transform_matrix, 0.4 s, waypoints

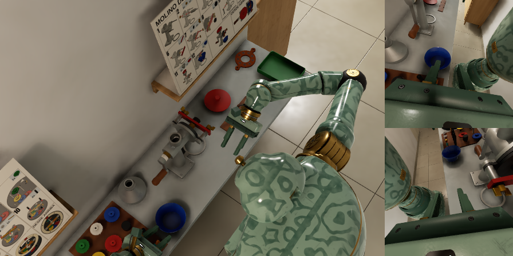R 369 -185 934, 0 79 -62, 100 0 0, 41. L 369 182 933, -1 -79 -61, -100 1 0, 41. Base. Camera -7 361 2315, 33 -34 -88, -79 -61 -7
right matrix: 0.001 1.000 -0.001 0.369 0.616 0.000 0.788 -0.185 0.788 -0.001 -0.616 0.934; gripper: 0.041
left matrix: -0.004 -1.000 -0.009 0.369 -0.608 0.009 -0.794 0.182 0.794 0.002 -0.608 0.933; gripper: 0.041
base: 0.000 0.000 0.000

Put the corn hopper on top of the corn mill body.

right matrix: 0.001 1.000 -0.001 0.369 0.615 0.000 0.788 -0.185 0.788 -0.001 -0.615 0.934
left matrix: -0.004 -1.000 -0.009 0.369 -0.609 0.010 -0.793 0.182 0.793 0.002 -0.609 0.933
base: -0.001 0.036 0.000
